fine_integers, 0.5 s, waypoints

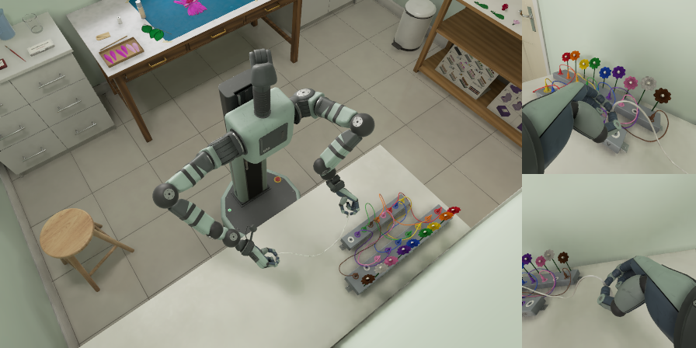R 509 -255 173, 30 82 -49, 94 -34 1, 0, tips 14 30 91, 16 44 92, 6 37 56, -8 35 49. L 538 89 169, 67 -55 -50, -63 -77 0, 0, tips 14 -30 90, 16 -45 91, 6 -37 56, -8 -35 49. Base. Camera 850 -533 1570, -43 27 -86, 58 82 -3
50950,-25480,17320,-18886,-13332,-11090,0,1380,3007,9055,1624,4353,9213,559,3748,5587,-824,3535,4924,53755,8865,16923,23195,-8280,13349,0,1440,-2979,9007,1571,-4509,9137,553,-3685,5611,-827,-3470,4931,0,0,0

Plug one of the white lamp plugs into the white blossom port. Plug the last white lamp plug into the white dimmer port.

50997,-25461,17299,-18890,-13329,-11084,0,1490,3387,8927,1649,3953,8969,559,3720,5550,-825,3568,4904,53785,8877,16914,23194,-8275,13349,0,1507,-3229,8861,1584,-4216,8999,543,-3688,5606,-825,-3422,4979,0,0,0
